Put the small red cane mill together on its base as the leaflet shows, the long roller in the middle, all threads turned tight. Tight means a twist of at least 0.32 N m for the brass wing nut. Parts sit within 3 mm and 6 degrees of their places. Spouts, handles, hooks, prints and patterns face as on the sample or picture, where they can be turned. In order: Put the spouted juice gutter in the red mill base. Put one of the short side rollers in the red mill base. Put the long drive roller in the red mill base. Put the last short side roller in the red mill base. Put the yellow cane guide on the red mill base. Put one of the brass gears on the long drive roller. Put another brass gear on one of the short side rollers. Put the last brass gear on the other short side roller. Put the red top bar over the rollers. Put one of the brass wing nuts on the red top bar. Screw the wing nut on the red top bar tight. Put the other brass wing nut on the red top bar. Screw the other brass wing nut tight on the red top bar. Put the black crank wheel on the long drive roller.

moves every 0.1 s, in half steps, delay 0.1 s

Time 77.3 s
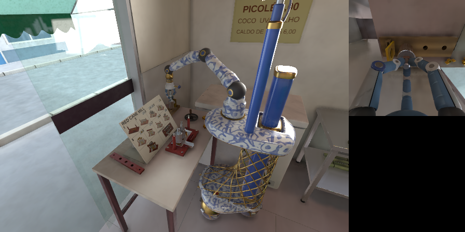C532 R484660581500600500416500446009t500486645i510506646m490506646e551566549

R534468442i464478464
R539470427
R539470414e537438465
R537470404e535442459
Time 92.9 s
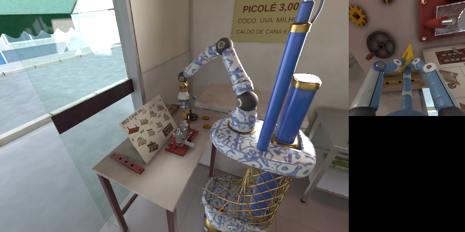C532 R511659526501600499409501459001t500488646i505504645m494504646e569546504

hold
hold
hold
hold
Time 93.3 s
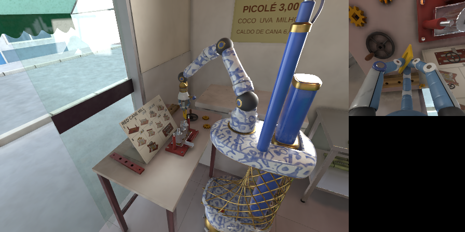C532 R511659526501600499409501459001t500488646i505504645m494504646e569546503

Ri477486481
hold
hold
R508494494500502500500
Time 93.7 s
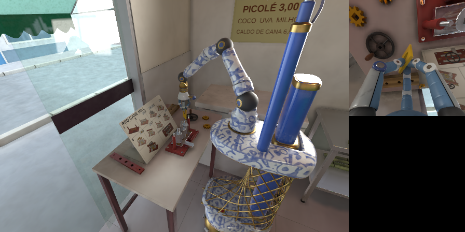C532 R511659526501600499409501459001t500488646i505504645m494504646e569546503

R520488485500504500500
R535480470500512500500
R548474454500522500500m520485484
R554472438499534498500
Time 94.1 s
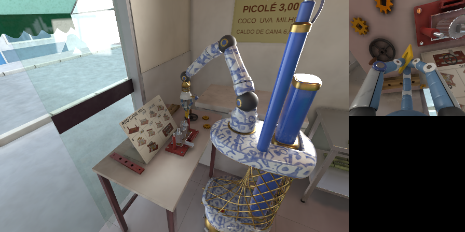C532 R516657521501600499406501465001t500488646i505504645m494504646e572542499

R553474425499542498500
R545482416499546498500
R533492408499550498500
R514504405498552496500
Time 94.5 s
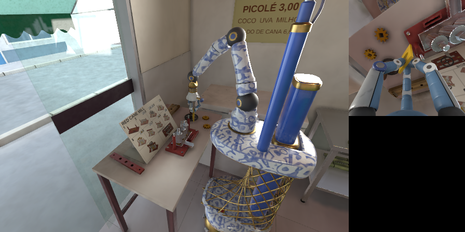C532 R526652505501600499400501496001t500488646i505504645m494504646e577532484

R497514406498550496500
R482522412499544498500
R474528422499538498500
R472528440498528501500
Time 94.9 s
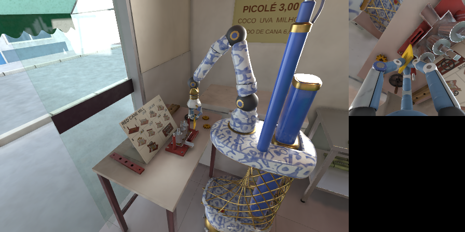C532 R525656485503600499405503531001t500488646i505504645m494504646e574529474

R476524458498518501500
R484522472498512501500
R489518483500508500500
R492514492
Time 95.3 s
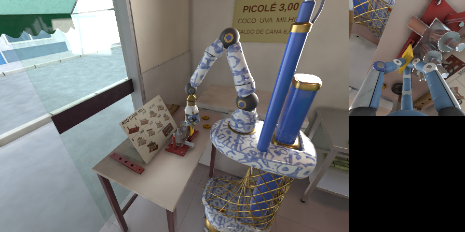C532 R521662477503600498410504543001t500488646i505504645m494504646e566531475

R497510497
R499506498
hold
Ri477485480m520486484
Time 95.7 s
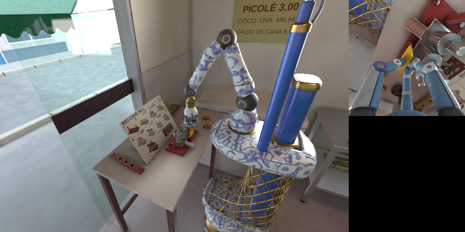C532 R520664476503600498410504544001t500488646i505504645m494504646e563533475

hold
hold
R501504502
R501508502500498500500
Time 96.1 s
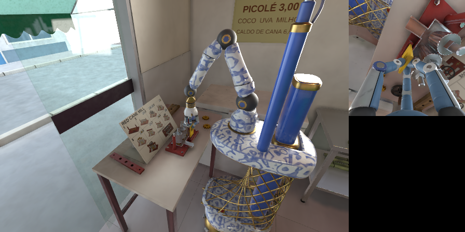C532 R520664476503600498410503544001t500488646i505504645m494504646e563533475

R501510502
R500508500502498499500m519486485
R500504500
hold
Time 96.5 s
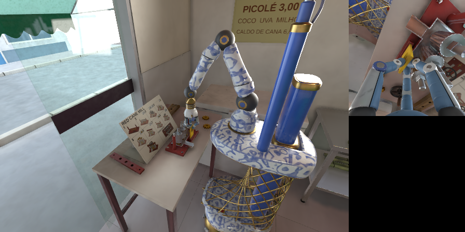C532 R520666476503600499410503543001t500488646i505504645m494504646e561534476

hold
Ri476485479
hold
hold
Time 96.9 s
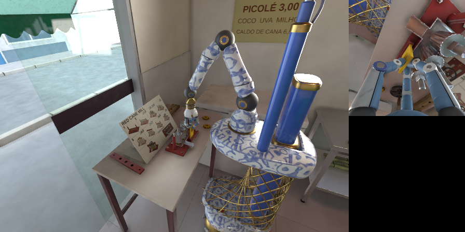C532 R520666476503600499410503543001t500488646i505504645m494504646e561534476

R498502501
R498506501
R500508500
R502510499
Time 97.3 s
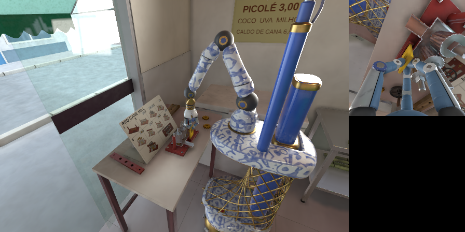C532 R520667476503600499410503543001t500488646i505504645m494504646e560534476

R502512499
R500514500
R500514500
R500510500i476484478m519487486
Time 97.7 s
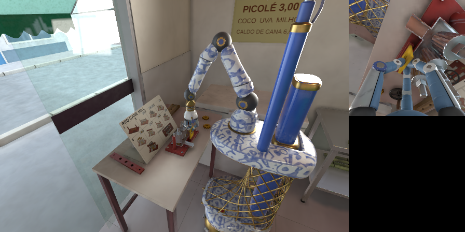C532 R520670476503600499410503543001t500488646i505504645m494504646e558536477

R500506500
hold
hold
hold
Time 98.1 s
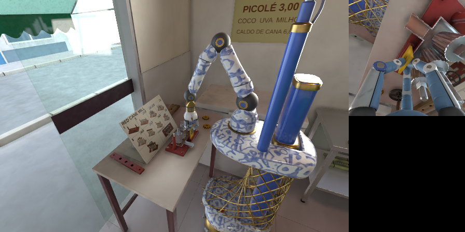C532 R520671476503600499410503543001t500488646i505504645m494504646e556536478

hold
R500500500t500511495i487491491m510493494
Rt500501500i499500500m501500500
R500498500t500499500i501500500m499500500
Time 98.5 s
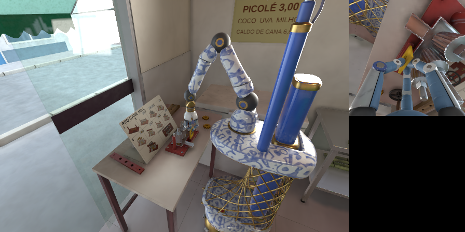C532 R520671476503600499410503543002t500487646i505504645m494504646e557536477

R500496500t500499499i501501499m499501499
R500486500t500499499i501500499m498500499
R503474501t500498499i502501499m498501499
R514468512t500491500i510505501m490505500
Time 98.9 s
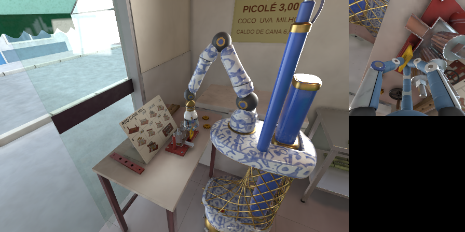C532 R520669476503600499410503543007t500484646i507506645m491505646e558536477

R525470524500498500500t500488500i513506501m488507500
R540476544500496500500t500493501i511505502m490506501e549484508
R552480561500494500500t500499500i507503501
R561486576500492500500
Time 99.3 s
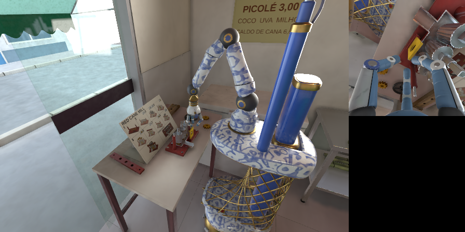C532 R527663483503600499409503541030t500474647i518511646m481511646e566532477

R561494587500490500500
R551508596500490500500m499500500
R540520600501488502500
R530532600503488501500
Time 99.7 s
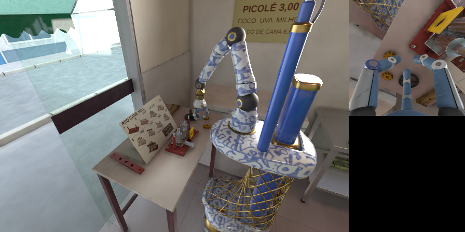C532 R538663502502600499406502534031t500476646i521512646m480512647e576531482

R527538599503488501500
R529542599503490501500
R534542601503490501500e522544571
R541538596503490501500
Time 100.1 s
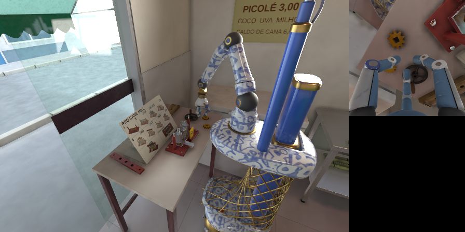C532 R545671524500600499403501526032t500476646i521512646m479512647e579538497

R545536590503492501500
R540532574
R532524556
R523518540
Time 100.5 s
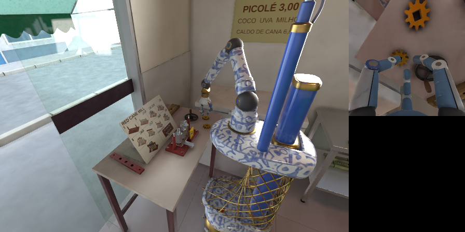C532 R553679541500600499402500521032t500476646i521512646m479512647e585547509

R517514530
R511512517
R507510510
hold
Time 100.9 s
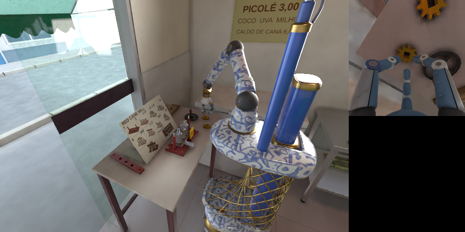C532 R557682547500600500402500521032t500476646i521512646m479512647e588551513

hold
R500500500
hold
hold
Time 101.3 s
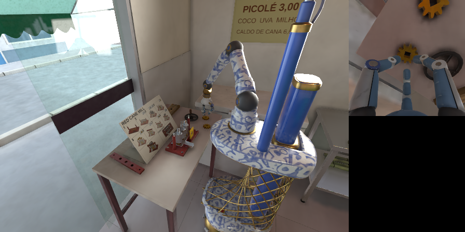C532 R557682547500600500402500521032t500476646i521512646m479512647e588552514

hold
R499504498t500497500i502501500m498502500
R497510499t500492500i507504500m493504500
R498514501t500487500i512507500m488507500
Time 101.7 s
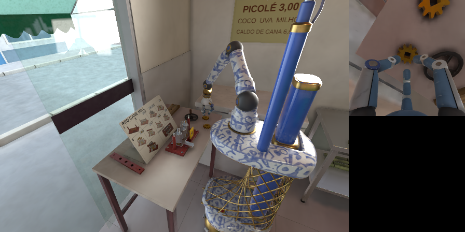C532 R557683547500600500402500521034t500475646i521512646m478513647e587552514

R496516502500498500500t500484500i515509500m485509500
R498522501t500487500i512507500
R498526501m493504500
R498526501t500497500
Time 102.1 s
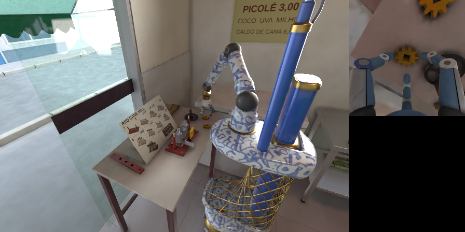C532 R556687547500600500402500521068t500458646i536521647m464521647e586554516

R500526500
R500520500
R500514500
hold
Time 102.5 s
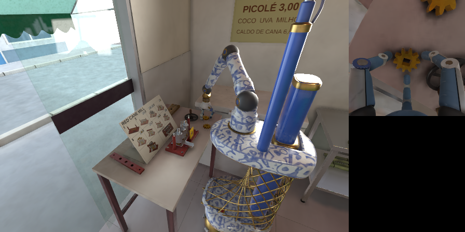C532 R556692547500600500402500521071t500456646i538522646m462522647e584558518

hold
hold
hold
hold
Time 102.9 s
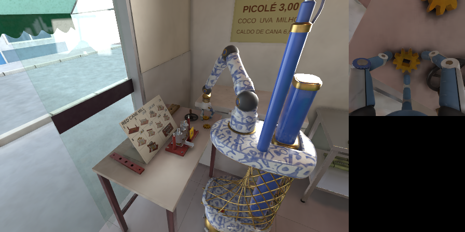C532 R556692547500600500402500521071t500456646i538522646m462522647e584558519

Rt500505500i495497500m505497500
Rt500511500i491495500m510494500
Rt500512500i490494500m510494500
Rt500512500i490494500m511494500
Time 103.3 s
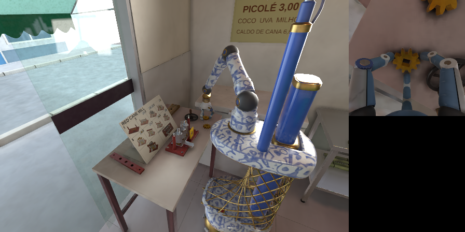C532 R556692547500600500402500521060t500463646i534519646m467519647e584558519

Rt500499500i490494500m511494500
Rt500503499i497498499m503498499
Rt500509497i490493496m508495496
Rt500517494i482490492m513492492
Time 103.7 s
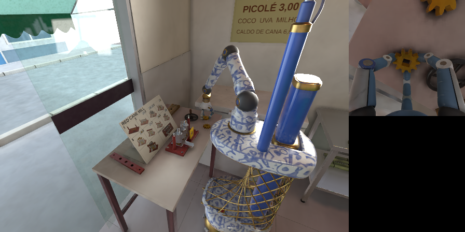C532 R556692547500600500402500521047t500466647i529517647m476513646e584558519

R500500500t500517494i480488492m515491492
R500496500t500517494i480487491m515492493
R498486494i481486492m514493494
R494472485i482486492
